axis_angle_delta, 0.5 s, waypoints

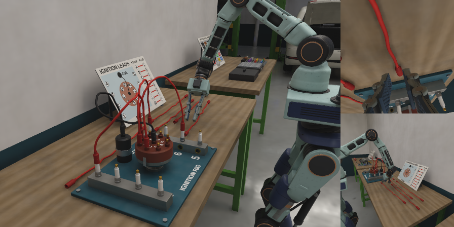R 482 75 882, -4 70 -71, -100 -6 -1, 24. Base. Camera 94 1140 1328, 39 -85 -36, -91 -42 0

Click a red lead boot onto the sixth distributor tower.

position: -0.4 4.5 -1.4; rotation: -0.03 -0.14 -0.99 0.5
base: 0.0 0.0 0.0
